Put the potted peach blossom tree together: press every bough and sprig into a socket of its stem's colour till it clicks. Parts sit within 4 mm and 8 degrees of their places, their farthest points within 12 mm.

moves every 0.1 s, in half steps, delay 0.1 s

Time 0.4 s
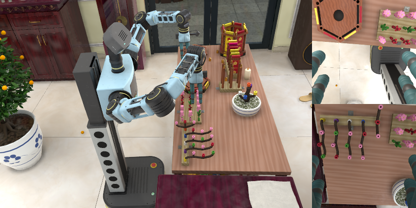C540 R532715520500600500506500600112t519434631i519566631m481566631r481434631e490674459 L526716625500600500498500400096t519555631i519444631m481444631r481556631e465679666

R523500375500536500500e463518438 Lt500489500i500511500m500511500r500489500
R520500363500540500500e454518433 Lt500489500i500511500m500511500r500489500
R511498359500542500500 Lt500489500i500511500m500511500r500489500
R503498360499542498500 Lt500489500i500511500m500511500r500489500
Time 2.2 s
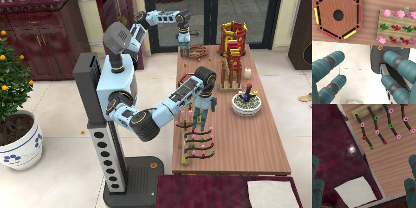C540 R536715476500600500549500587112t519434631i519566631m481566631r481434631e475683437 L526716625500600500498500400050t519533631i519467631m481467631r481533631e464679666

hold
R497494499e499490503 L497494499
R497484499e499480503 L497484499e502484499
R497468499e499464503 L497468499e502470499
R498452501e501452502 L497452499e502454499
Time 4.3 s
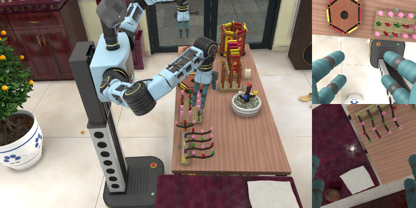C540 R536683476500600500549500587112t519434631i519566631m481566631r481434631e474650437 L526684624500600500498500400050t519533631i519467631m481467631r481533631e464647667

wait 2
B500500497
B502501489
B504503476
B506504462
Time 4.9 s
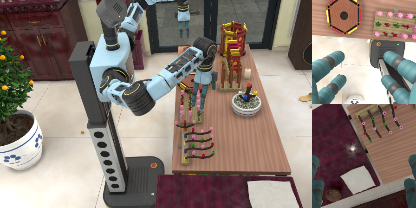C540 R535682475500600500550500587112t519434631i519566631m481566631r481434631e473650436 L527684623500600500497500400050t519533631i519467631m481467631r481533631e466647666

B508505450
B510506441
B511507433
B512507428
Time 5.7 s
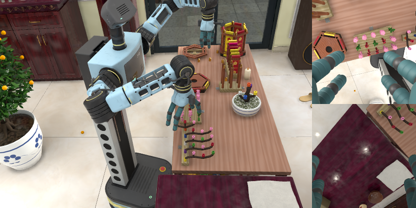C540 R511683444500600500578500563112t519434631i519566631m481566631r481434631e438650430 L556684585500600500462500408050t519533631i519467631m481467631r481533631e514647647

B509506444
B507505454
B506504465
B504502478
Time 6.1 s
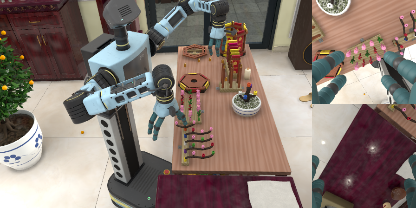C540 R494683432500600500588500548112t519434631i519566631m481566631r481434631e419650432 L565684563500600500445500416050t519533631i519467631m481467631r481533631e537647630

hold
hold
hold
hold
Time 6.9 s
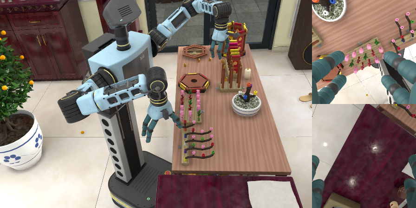C540 R492683431500600500589500545112t519434631i519566631m481566631r481434631e418650432 L566684559500600500443500418050t519533631i519467631m481467631r481533631e538647628

L457518445501526497500
L447542428500546496500
L438564415501564493500
L434578410501576493500e520482437
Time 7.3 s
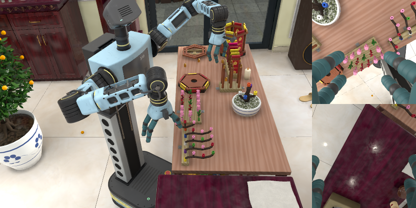C540 R491682431500600500589500545112t519434631i519566631m481566631r481434631e418650432 L561686552501600501434501425050t519533631i519467631m481467631r481533631e540645624

L433586408503584492500e522482427
L431590409503588492500e524486417
L432592411503588492500e523492406
L432594411505588491500
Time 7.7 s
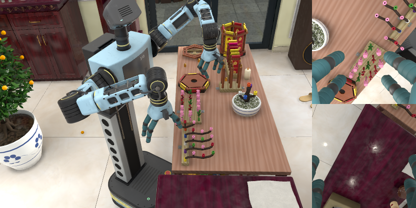C540 R492683431500600500589500545112t519434631i519566631m481566631r481434631e418650432 L550701535507600502406507466050t519533631i519467631m481467631r481533631e544641609

L433596413505588493500
L434596412507590492500
L434596412508590494500
L434596412510588493500e500524369
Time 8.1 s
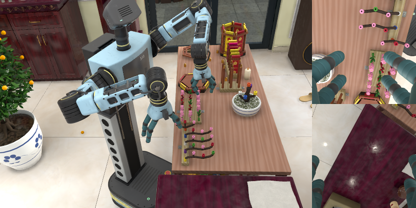C540 R491683430500600500589500545112t519434631i519566631m481566631r481434631e418650432 L541715523512599502401512508050t519533631i519467631m481467631r481533631e546642595

L434596412510588493500
L434598412512588492500
L435600414512588492500
L436600415513588491500
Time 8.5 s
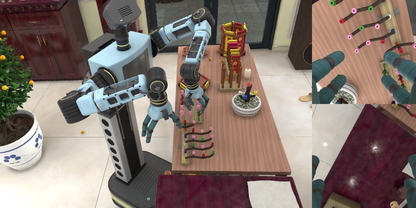C540 R491683430500600500589500545112t519434631i519566631m481566631r481434631e418650432 L531730508517599502417513554050t519533631i519467631m481467631r481533631e546647574

L439602416514588493500e456564379
L442602417516588492500
L443604421516586492500
L447602424516582492500
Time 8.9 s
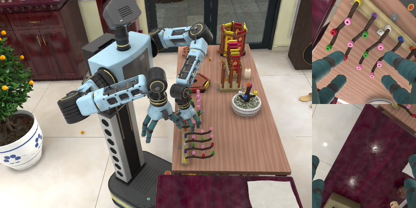C540 R491683430500600500589500545112t519434631i519566631m481566631r481434631e418650432 L521749493522597502457507590050t519533631i519467631m481467631r481533631e538660549

L456596433514568493500e446594426
L466586445511552495500e459600449
L479572461507534496500e473594473
L489556478e484578486
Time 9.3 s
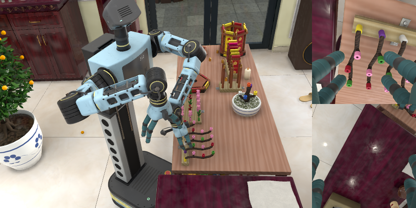C540 R491683430500600500589500545112t519434631i519566631m481566631r481434631e418650432 L514764482526597502492500600050t519533631i519467631m481467631r481533631e530675540

L497536490e495552498
hold
L500508500
hold
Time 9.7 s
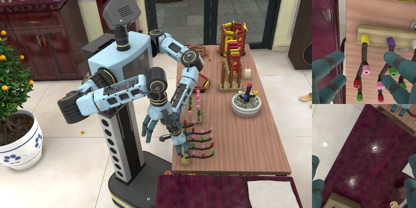C540 R491683430500600500589500545112t519434631i519566631m481566631r481434631e418650432 L513770479527596502497499600050t519533631i519467631m481467631r481533631e530681539

hold
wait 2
L500498504
L503498505
hold
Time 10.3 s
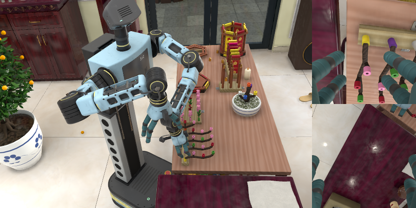C540 R491683430500600500589500545112t519434631i519566631m481566631r481434631e418650432 L513770479527596502498499600050t519533631i519467631m481467631r481533631e530681539

hold
hold
hold
L504516505500502500500t500495500i500505500m500505500r500495500
L508536507e500532504
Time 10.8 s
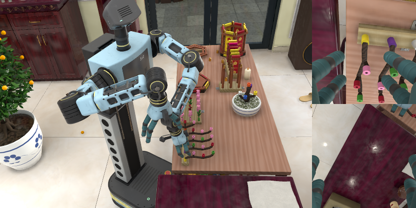C540 R491683430500600500589500545112t519434631i519566631m481566631r481434631e418650432 L514770479527596502498499600050t519533631i519467631m481467631r481533631e530681539

L515556508t500495500i500505500m500505500r500495500e500552509
L517564507t500495500i500505500m500505500r500495500
L519564506t500495500i500505500m500505500r500495500
L516556505t500495500i500505500m500505500r500495500
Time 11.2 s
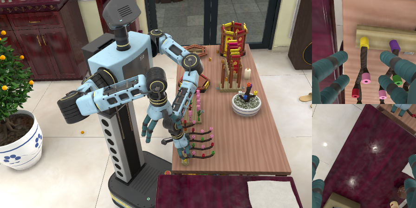C540 R491683430500600500589500545112t519434631i519566631m481566631r481434631e418650432 L516777480527596502498499600039t519527631i519472631m481472631r481528631e530687540

L511542504t500495500i500505500m500505500r500495500e495542507
L508530503t500495500i500505500m500505500r500495500e495536509
L504518505t500495500i500505500m500505500r500495500e499526507
Lt500495500i500505500m500505500r500495500
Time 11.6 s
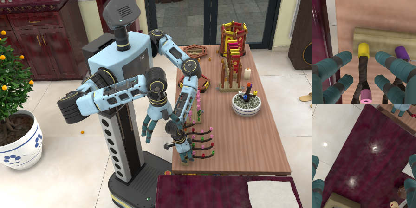C540 R491683430500600500589500545112t519434631i519566631m481566631r481434631e418650432 L518785480527596502498499600027t519521631i519478631m481478631r481522631e529694541

Lt500495500i500505500m500505500r500495500
Lt500495500i500505500m500505500r500495500
Lt500495500i500505500m500505500r500495500
Lt500495500i500505500m500505500r500495500
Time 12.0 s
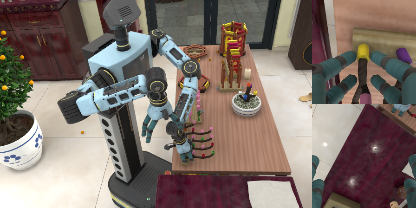C540 R491683430500600500589500545112t519434631i519566631m481566631r481434631e418650432 L518786481527596501498499600016t519515631i519483631m481483631r481517631e529695542

Lt500499500i500501500m500505500r500495500
Lm500505500r500495500
Lm500500499r500495500
Lt500493498i500509497m500507497r500493497
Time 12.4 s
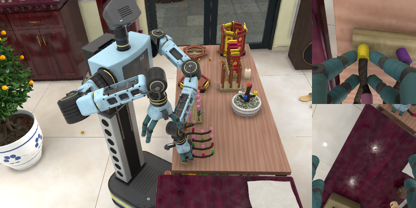C540 R491683430500600500589500545112t519434631i519566631m481566631r481434631e418650432 L518786481527596501499499600013t519514632i519484632m481487632r481512631e529695542

Lt500485493i500522490m500520490r500482490
Lt500478489i500532482m500531482r500472482
L501484502t500478488i500533480m500533480r500471481
L501460502m500532480r500472482
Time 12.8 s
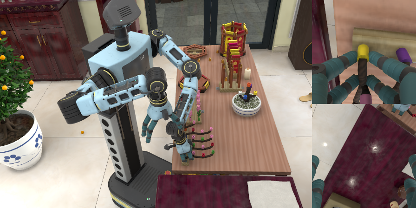C540 R491683430500600500589500545112t519434631i519566631m481566631r481434631e418650432 L518786481527596501498499600009t519511631i519486631m481488631r481509630e529695542

L510432511499502498500
L526408525500504500500
L548398543500508500500
L570398561500512500500e577426571
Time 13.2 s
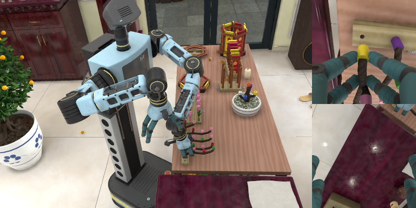C540 R491683430500600500589500545112t519434631i519566631m481566631r481434631e418650432 L520776482527596501500499600009t519511630i519486631m481489631r481509630e536687546

L589408577500514500500e577426589
Re500492500 L600420585500514500500e573432603
Re501492502 L605430591500514500500e564440613
L608440594500514500500e555452622
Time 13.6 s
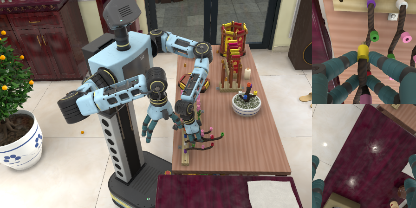C540 R492682430500600500589500545112t519434631i519566631m481566631r481434631e418649432 L532763492527596498506500600009t519511630i519486631m481489631r481509630e546678557

L611444595500514500500e545454627
L612448597502514499500
L613452598502516499500
L613456598502516499500
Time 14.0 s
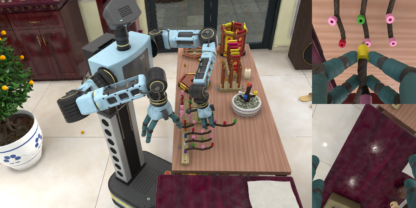C540 R491683430500600500589500545112t519434631i519566631m481566631r481434631e418649433 L550753506527596496514501599009t519511630i519486631m481489631r481509630e554670577

L613458598500516500500
L615460597500514500500e496488614
L614462600501514497500e488492608
L615464597501514497500e484494595
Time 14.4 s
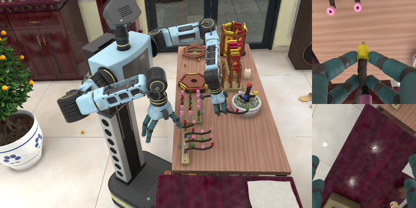C540 R491683431500600500589500545112t519434631i519566631m481566631r481434631e418649433 L568747522526596493523501597009t519511630i519486631m481489631r481509630e555668598

L613466598501514497500e481500588
L613468598501514497500e480506577
L616470599501514497500e479504566
L616474599501516497500
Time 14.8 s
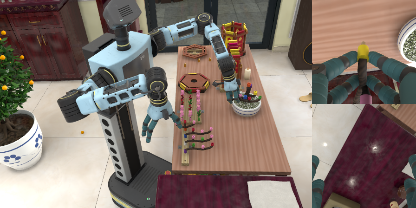C540 R492683431500600500589500545112t519434631i519566631m481566631r481434631e418649433 L589741539526596491532501595009t519511630i519486631m481489631r481509630e551668616

L616478599501516497500
L616484599499516498500
L616492599499514498500
L615502597500514496500
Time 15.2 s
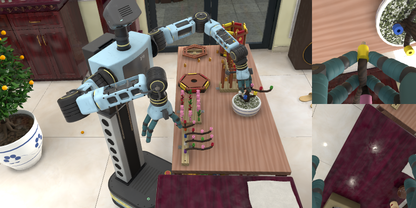C540 R492683431500600500589500545112t519434631i519566631m481566631r481434631e418649433 L608738555525596488540501591009t519511630i519486631m481489631r481509630e549670622

L604518589500512496500
L586536576500510496500e510514480
L562550554501508497500
L536554532
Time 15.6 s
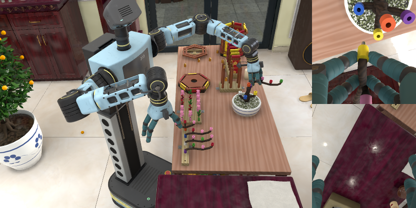C540 R492682431500600500589500545112t519434631i519566631m481566631r481434631e418649433 L623740568525596486546501589009t519511630i519486631m481489631r481509630e549672621

L516544514501502497500
hold
hold
Lt500480490i500533480r500473483
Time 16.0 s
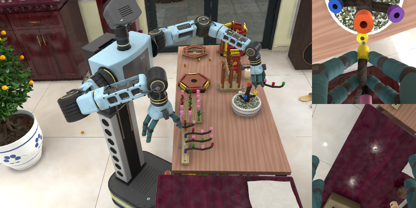C540 R492683431500600500589500545112t519434631i519566631m481566631r481434631e418649433 L628747572525596486548501588009t519511630i519486631m481489631r481509630e551674619

hold
hold
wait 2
L496498497
hold
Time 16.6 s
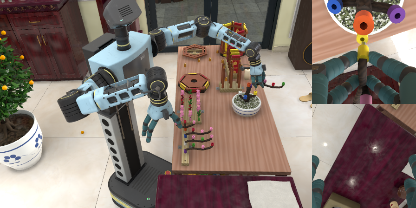C540 R492683431500600500589500545112t519434631i519566631m481566631r481434631e418649433 L628748572526596486548500588009t519511630i519486631m481489631r481509630e551674619

hold
L496498500
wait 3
L498504501498498496500
L498510501496496495500
